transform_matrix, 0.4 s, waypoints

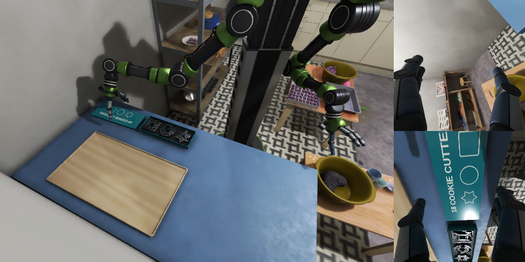R 85 -839 880, 0 2 -100, -93 36 0, 126, tips 0 -75 145, 12 74 147, -12 74 147. L 421 273 941, 94 14 -32, -31 -5 -95, 126, tips 0 75 145, 12 -74 147, -12 -74 147. Base. Camera 869 -416 1612, -64 3 -77, 2 100 1
right matrix: -0.363 -0.932 0.004 0.085 -0.932 0.363 0.015 -0.839 -0.016 0.002 -1.000 0.880; gripper: 0.126; thumb: 0.000 -0.075 0.145; index: 0.012 0.074 0.147; middle: -0.012 0.074 0.147
left matrix: 0.147 -0.313 0.938 0.421 -0.989 -0.046 0.140 0.273 -0.001 -0.949 -0.316 0.941; gripper: 0.126; thumb: 0.000 0.075 0.145; index: 0.012 -0.074 0.147; middle: -0.012 -0.074 0.147
base: 0.000 0.000 0.000

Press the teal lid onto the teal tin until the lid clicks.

right matrix: -0.385 -0.923 0.004 0.072 -0.923 0.385 0.003 -0.869 -0.005 -0.003 -1.000 0.849; middle: -0.012 0.074 0.146
left matrix: 0.148 -0.314 0.938 0.421 -0.989 -0.046 0.141 0.273 -0.001 -0.948 -0.317 0.941
